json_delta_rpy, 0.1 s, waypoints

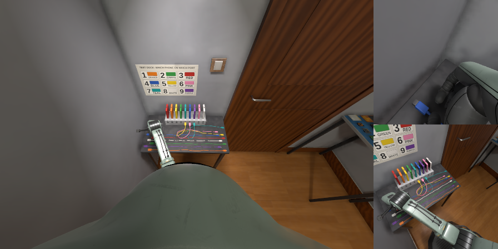R 606 294 805, -12 23 -97, 98 20 -7, 10, tips 22 36 129, 23 77 131, 8 53 89, -14 49 80. Base. Camera 102 1 1644, 58 1 -82, 2 -100 0

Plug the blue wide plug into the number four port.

{"arm": {"position": {"x": 2.2, "y": 7.8, "z": -21.6}, "rotation": {"roll": 0.0, "pitch": -0.1, "yaw": -0.6}, "grip": 0.09, "thumb": {"thumb_x": -0.3, "thumb_y": 0.1, "thumb_z": 0.1}, "index": {"index_x": -0.3, "index_y": -0.1, "index_z": 0.0}, "middle": {"middle_x": 0.0, "middle_y": 0.0, "middle_z": 0.1}, "ring": {"ring_x": 0.0, "ring_y": 0.0, "ring_z": 0.1}}, "base": {"forward": 1.0, "left": 0.0, "turn_left": 0.0}}
